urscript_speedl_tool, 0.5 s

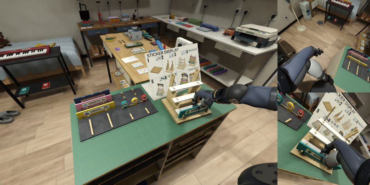R 307 483 438, -2 100 7, -32 -7 95, 1, tips 14 38 124, 24 54 126, 6 55 126, -10 43 56, -22 41 51. L -423 212 110, 47 78 43, 88 -36 -31, 96, tips 15 12 123, 21 -106 124, 4 -106 125, -13 -107 122, -28 -104 102. Base. Head -20 41. Camera 573, 0 66 75, 100 0 0

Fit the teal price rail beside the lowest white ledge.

speedl(in_tool([0.000, -0.003, 0.022, 0.00, 0.00, 0.00]), a=5) # right
rq_move(255) # right
set_thumb([-0.002, -0.023, 0.008]) # right
set_index([0.003, 0.013, 0.003]) # right
set_middle([0.001, 0.011, 0.005]) # right
set_ring([0.000, 0.000, 0.000]) # right
set_little([0.000, 0.000, 0.000]) # right
speedl(in_tool([0.000, 0.000, 0.000, 0.00, 0.00, 0.00]), a=5) # left
rq_move(0) # left
set_thumb([0.000, 0.000, 0.000]) # left
set_index([0.000, 0.000, 0.000]) # left
set_middle([0.000, 0.000, 0.000]) # left
set_ring([0.000, 0.000, 0.000]) # left
set_little([0.000, 0.000, 0.000]) # left
set_base([0.000, 0.000, 0.000])
set_head([0.00, 0.00])
